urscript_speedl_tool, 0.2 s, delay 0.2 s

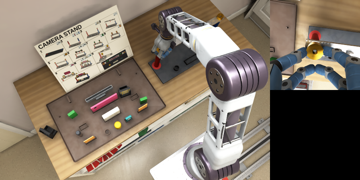R 134 919 524, -1 100 1, 75 0 66, 25, tips 18 -20 147, 18 21 147, -18 6 142, -18 -7 142. Camera 1097, 0 94 34, 100 0 0

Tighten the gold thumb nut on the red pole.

speedl(in_tool([0.008, -0.037, 0.001, -0.03, -0.04, 2.20]), a=5)
rq_move(234)
set_thumb([0.000, 0.000, 0.000])
set_index([-0.005, -0.002, 0.000])
set_middle([0.000, 0.000, 0.000])
set_ring([0.000, 0.000, 0.000])
